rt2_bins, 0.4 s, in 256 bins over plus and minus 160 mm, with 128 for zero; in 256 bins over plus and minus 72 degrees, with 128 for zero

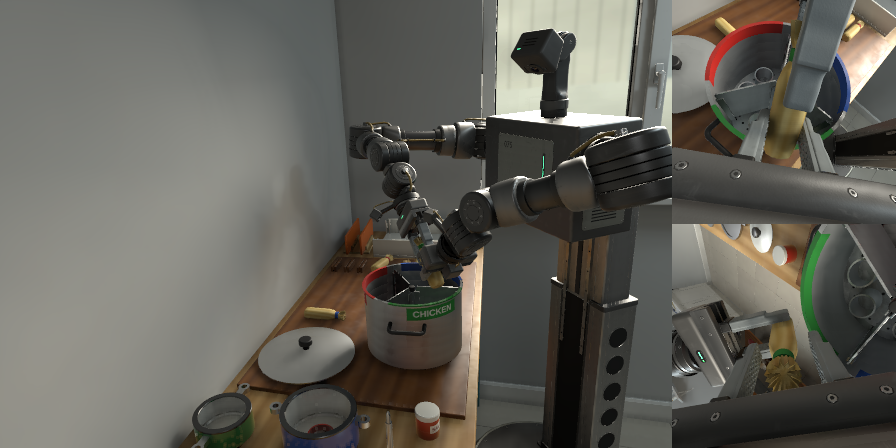R 450 85 291, 0 71 -71, 0 -71 -71, 54. L 451 120 257, 0 -71 -71, -100 0 0, 32. Base. Camera 887 1012 709, -23 -92 -31, -96 26 -9

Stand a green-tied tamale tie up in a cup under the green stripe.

0 128 131 125 128 128 128 129 128 128 128 128 128 128 188 128 128 128
